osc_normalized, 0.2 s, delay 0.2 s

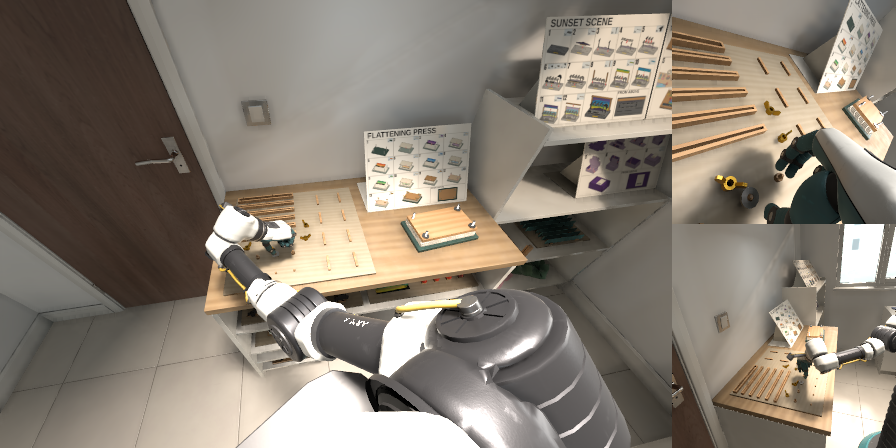R 564 -249 62, -1 -1 -100, 6 -100 1, 37, tips 15 21 124, 23 73 125, 6 73 125, -10 40 66, -22 39 60. Base. Head -40 46. Camera 56 -54 707, 53 -44 -72, -64 -77 0

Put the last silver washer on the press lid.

[0.002, 0.004, -0.001, 0.000, 0.000, 0.000, 0.23, 0.000, 0.000, 0.000, 0.000, 0.000, 0.000, 0.000, 0.000, 0.000, 0.000, 0.000, 0.000, 0.000, 0.000, 0.000, 0.000, 0.000, 0.000, 0.000, 0.000]
